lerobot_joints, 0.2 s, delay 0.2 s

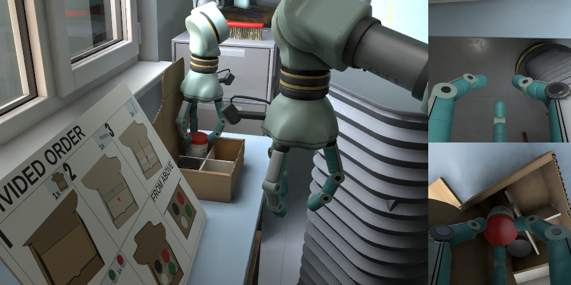R joints 98 43 -107 114 114 -94 12, 470 -210 813, 7 -5 -100, 6 100 -4, 42, tips 0 -28 147, 27 15 146, -25 15 146. L joints 85 43 -73 106 -138 132 -77, 481 219 890, 0 0 -100, -3 -100 0, 40, tips 0 28 147, 24 -14 147, -24 -14 147. Torso joints 253. Base. Camera 768 657 1199, -33 -85 -41, -93 36 2
{"right_j1.pos": 98.3, "right_j2.pos": 42.7, "right_j3.pos": -106.6, "right_j4.pos": 113.5, "right_j5.pos": 114.3, "right_j6.pos": -94.0, "right_j7.pos": 12.3, "right_grip.pos": 30, "right_thumb_x.pos": 0.0, "right_thumb_y.pos": -28.1, "right_thumb_z.pos": 146.5, "right_index_x.pos": 26.8, "right_index_y.pos": 15.4, "right_index_z.pos": 146.2, "right_middle_x.pos": -24.7, "right_middle_y.pos": 14.6, "right_middle_z.pos": 146.0, "left_j1.pos": 84.7, "left_j2.pos": 42.9, "left_j3.pos": -72.5, "left_j4.pos": 106.4, "left_j5.pos": -138.2, "left_j6.pos": 131.7, "left_j7.pos": -77.2, "left_grip.pos": 28, "left_thumb_x.pos": 0.0, "left_thumb_y.pos": 28.2, "left_thumb_z.pos": 146.6, "left_index_x.pos": 24.1, "left_index_y.pos": -14.0, "left_index_z.pos": 146.8, "left_middle_x.pos": -23.9, "left_middle_y.pos": -13.7, "left_middle_z.pos": 146.8, "t1.pos": 252.5, "forward.pos": 0.0, "left.pos": 0.0, "turn_left.pos": 0.0}

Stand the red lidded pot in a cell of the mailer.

{"right_j1.pos": 94.5, "right_j2.pos": 42.4, "right_j3.pos": -106.7, "right_j4.pos": 112.3, "right_j5.pos": 110.8, "right_j6.pos": -91.9, "right_j7.pos": 11.3, "right_grip.pos": 19, "right_thumb_x.pos": 0.0, "right_thumb_y.pos": -19.3, "right_thumb_z.pos": 143.8, "right_index_x.pos": 16.3, "right_index_y.pos": 8.0, "right_index_z.pos": 142.2, "right_middle_x.pos": -15.7, "right_middle_y.pos": 8.6, "right_middle_z.pos": 143.0, "left_j1.pos": 84.7, "left_j2.pos": 42.9, "left_j3.pos": -72.5, "left_j4.pos": 106.5, "left_j5.pos": -138.2, "left_j6.pos": 131.8, "left_j7.pos": -77.2, "left_grip.pos": 28, "left_thumb_x.pos": 0.0, "left_thumb_y.pos": 28.1, "left_thumb_z.pos": 146.6, "left_index_x.pos": 23.9, "left_index_y.pos": -13.9, "left_index_z.pos": 147.1, "left_middle_x.pos": -24.2, "left_middle_y.pos": -13.7, "left_middle_z.pos": 147.0, "t1.pos": 252.6, "forward.pos": 0.0, "left.pos": 0.0, "turn_left.pos": 0.0}
